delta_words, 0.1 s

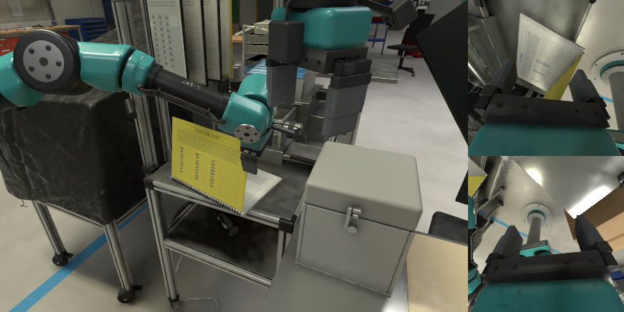R 83 112 317, 0 100 0, 44 0 -90, 94. L 58 361 663, 6 93 36, -45 35 -82, 94. Camera 517, -1 48 88, 100 2 0

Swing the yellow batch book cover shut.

R away 1 tipaway 0 L right 21 down 36 away 24 tipnear 7 tipright 5
